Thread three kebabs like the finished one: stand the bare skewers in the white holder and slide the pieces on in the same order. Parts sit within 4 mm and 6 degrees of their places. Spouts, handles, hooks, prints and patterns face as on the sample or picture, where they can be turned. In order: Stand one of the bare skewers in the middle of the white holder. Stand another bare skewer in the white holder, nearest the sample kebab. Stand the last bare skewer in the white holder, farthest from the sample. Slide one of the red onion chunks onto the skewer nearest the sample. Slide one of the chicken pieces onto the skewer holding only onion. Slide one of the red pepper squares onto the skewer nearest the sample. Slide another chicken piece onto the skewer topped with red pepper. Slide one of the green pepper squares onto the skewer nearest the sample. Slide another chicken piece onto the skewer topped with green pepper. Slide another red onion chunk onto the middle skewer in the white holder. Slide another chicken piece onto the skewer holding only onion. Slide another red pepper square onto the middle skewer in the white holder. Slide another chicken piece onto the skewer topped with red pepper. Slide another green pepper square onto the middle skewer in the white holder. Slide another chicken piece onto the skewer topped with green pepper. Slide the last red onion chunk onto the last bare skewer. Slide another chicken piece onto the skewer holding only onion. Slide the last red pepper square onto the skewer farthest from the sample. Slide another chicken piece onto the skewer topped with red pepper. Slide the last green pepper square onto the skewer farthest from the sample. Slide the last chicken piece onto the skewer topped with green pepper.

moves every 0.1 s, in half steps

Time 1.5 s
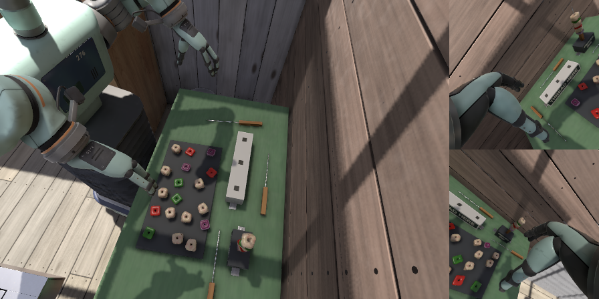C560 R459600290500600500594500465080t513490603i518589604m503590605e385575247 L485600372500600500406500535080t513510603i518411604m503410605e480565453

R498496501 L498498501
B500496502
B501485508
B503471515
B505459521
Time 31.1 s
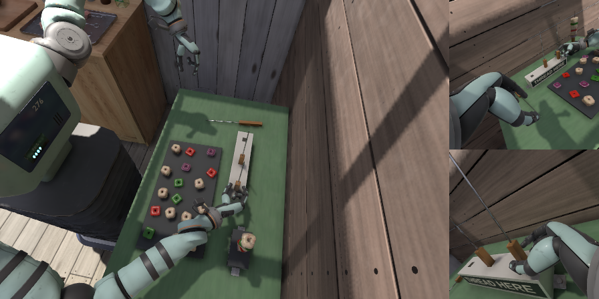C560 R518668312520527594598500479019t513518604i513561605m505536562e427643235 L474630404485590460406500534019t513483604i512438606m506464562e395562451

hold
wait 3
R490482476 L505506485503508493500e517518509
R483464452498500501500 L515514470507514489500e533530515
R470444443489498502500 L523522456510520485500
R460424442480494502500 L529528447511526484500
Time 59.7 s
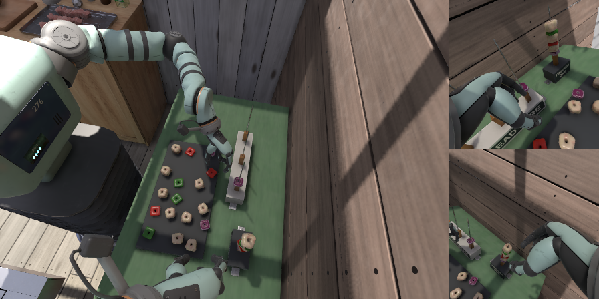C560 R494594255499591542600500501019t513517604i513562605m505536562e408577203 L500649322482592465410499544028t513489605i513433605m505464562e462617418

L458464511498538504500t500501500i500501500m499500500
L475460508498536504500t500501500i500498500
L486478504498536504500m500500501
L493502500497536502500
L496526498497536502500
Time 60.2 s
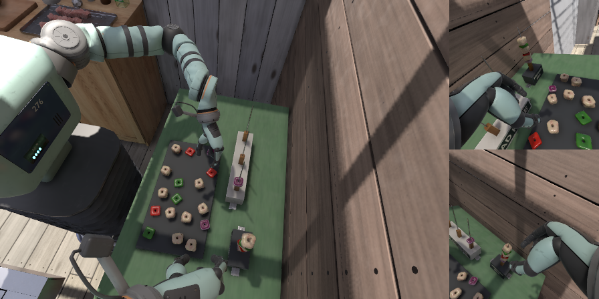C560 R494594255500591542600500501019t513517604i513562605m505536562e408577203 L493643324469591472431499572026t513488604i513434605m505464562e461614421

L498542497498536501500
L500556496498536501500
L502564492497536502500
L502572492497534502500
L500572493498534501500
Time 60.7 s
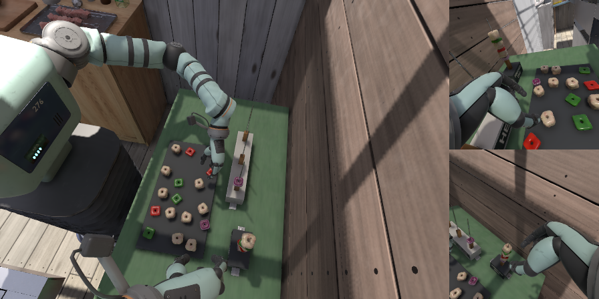C560 R494594255499591542600500501019t513517604i513562605m505536562e408577203 L493660322459589482459500591026t513488604i513434605m505464562e461625412

L501560495500528500500
L500542496500520500500
L499520498500510500500
hold
hold
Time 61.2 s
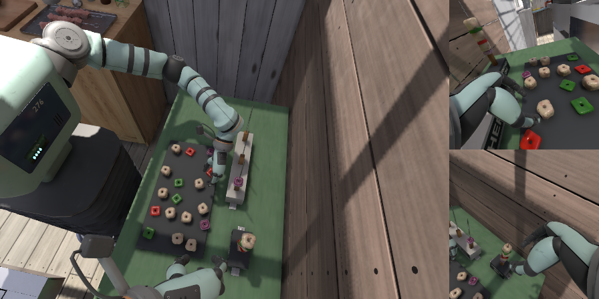C560 R494594254499591542600500501019t513517604i513562605m505536562e408577203 L493670321455589488474500597026t513488604i513434605m505464562e462631405

L484508500499496498500
L472520496499492498500
L472528496500492500500
L476530498500494500500t500496500i500502500
L483528499500496500500t500494500i500505500
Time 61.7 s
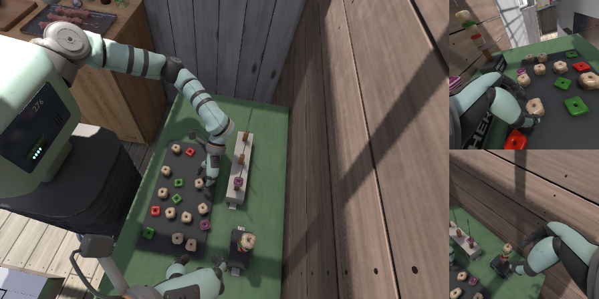C560 R494594255499591542600500501019t513517604i513562605m505536562e408577203 L488676320457589486469500595026t513487604i513434605m505464562e458635408

L490524499
L496512500t500495500i500504500
Lt500496500i500504500
Lt500496500i500504500
Lt500499500i500500501
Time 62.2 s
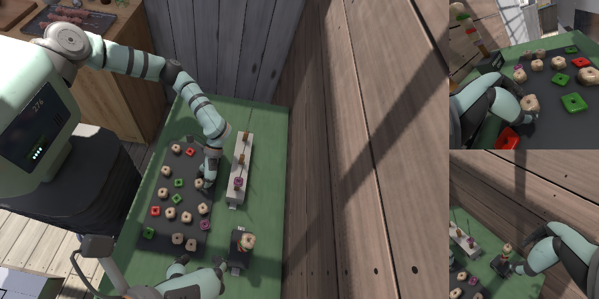C560 R494594255499591542600500501019t513517604i513562605m505536562e408577203 L487680320457589486468500595017t513481605i513440605m505464562e457637408

L498498501t501492498i501507499m500500499
Lt501485496i502515496m500500497
Lt501481494i502520494
Lm500500497
L498492501500498500500t502481494i503520494m500500497
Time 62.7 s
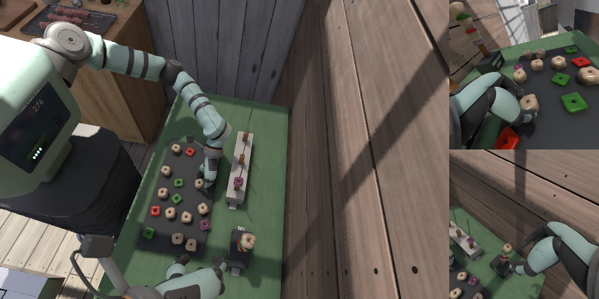C560 R494595254499591542600500501019t513517604i513562605m505536562e408577203 L487680320457589486468500595013t513478604i512442605m505463559e457637408

L497474502500492500500
L499450503500484500500m500500497
L505428501500474500500
L511414503500468500500
L520410502500466500500m500500498
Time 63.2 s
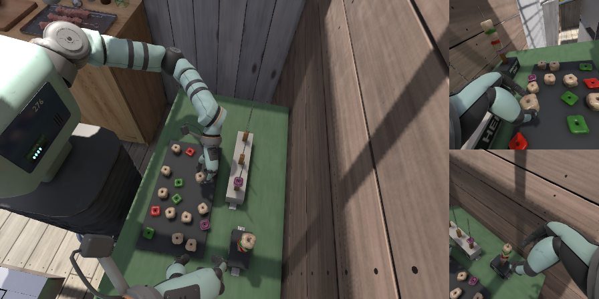C560 R494594255499591542600500501019t513517604i513562605m505536562e408577203 L489663320461589477448500586012t513478604i515442605m505463555e459629414

L526410501500466500500
L529410501498466501500
L531410500498466501500m500499499
L531412500500466500500
L529412501500466500500
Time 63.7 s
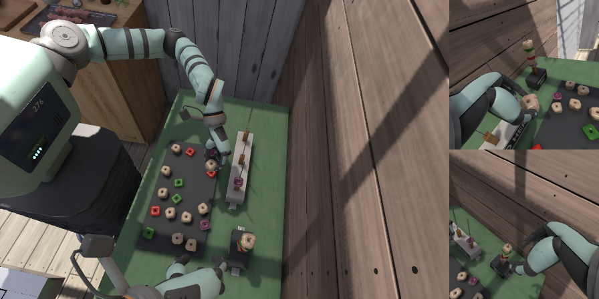C560 R494595255499591542600500501019t513517604i513562605m505536562e408577203 L498639320470589466424500564013t513478604i515442605m505463553e463614417

L528412500500466500500
L531412500500466500500
L531416498500464500500
L533422497499464498500
L540446490499466498500
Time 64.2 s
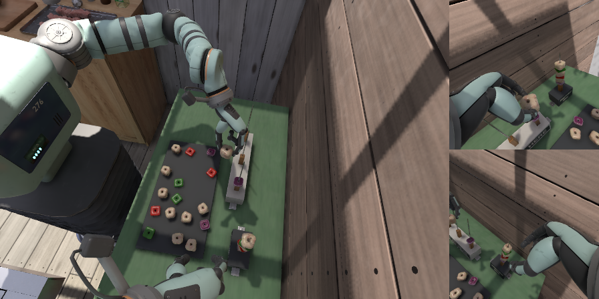C560 R494594255499591542600500501019t513517604i513562605m505536562e408577203 L508618318484589457407500536013t513478604i515442605m505462553e466598414

L550470482500468500500t503482495m500500499
L546492479500474500500
L536504483500480500500
L518506491
L503502498
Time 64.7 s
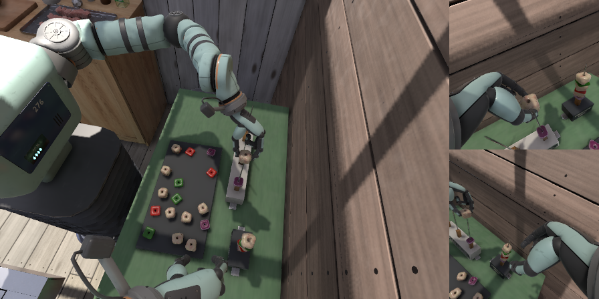C560 R495595254499591542600500501019t513517604i513562605m505536562e408577203 L518617314491589455402499519013t513478604i515442605m505462552e469595406

hold
L497496502499498498500t503481494i501519494
hold
hold
L498504501
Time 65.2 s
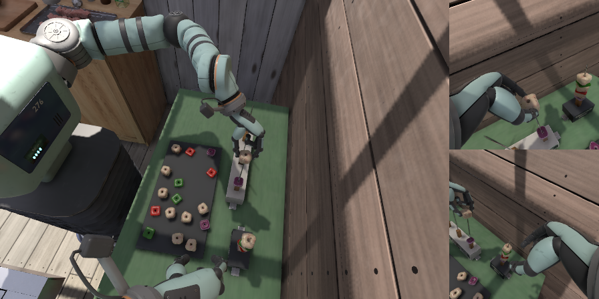C560 R494594254499591542600500501019t513517604i513562605m505536562e408577203 L518617314492589455402500518013t514478604i513442605m505462552e469595405

L498508501
L498514501500502500500
L498520501
L498524501
L498530501
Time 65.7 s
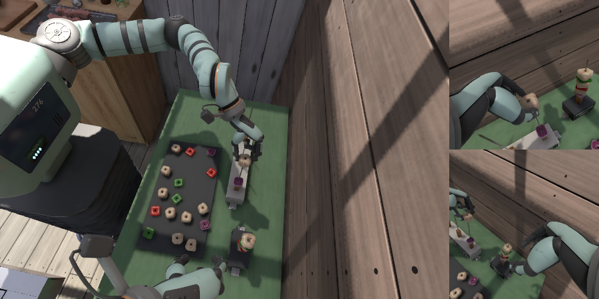C560 R494594255500591542600500501019t513517604i513562605m505536562e408577203 L518622314492589455402500519013t516478604i513442605m505462552e469598406

L498548501
L498564501t499482495
L498572501
L499574503
L497574502
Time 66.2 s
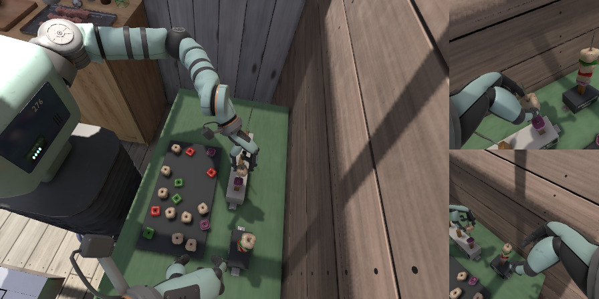C560 R494595255499591542600500501019t513517604i513562605m505536562e408577203 L518639314492589455402500519013t516478604i513442605m505462552e469607406

L497574502
L497570502t498482495
L498562501
L498546501
L498532501
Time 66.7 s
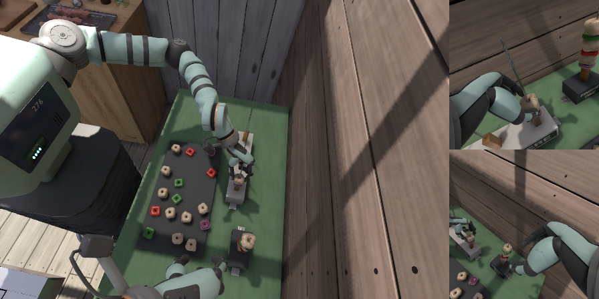C560 R494594255500591542600500501019t513517604i513562605m505536562e408577203 L518653314492589455402500519013t515478604i513442605m505462552e467616406

hold
L497510502t498482494
hold
hold
Li502517495
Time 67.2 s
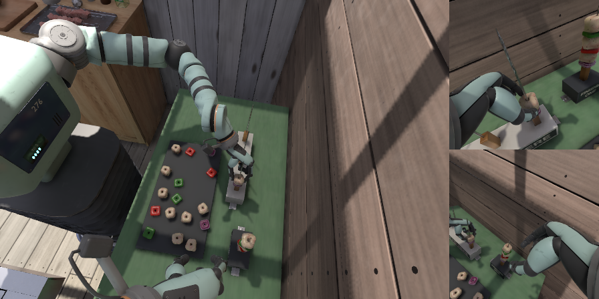C560 R494594254500591542600500501019t513517604i513562605m505536562e408577203 L518654314492589455402500519012t515478604i513442605m505462552e467617406

Lt498487497i502512497m500500501
Lt497501502i500497502m500500503
Lt497518503i499481502m500500505
Lt499529499i500474499m500499506
Lt501526498i500475497m500500505
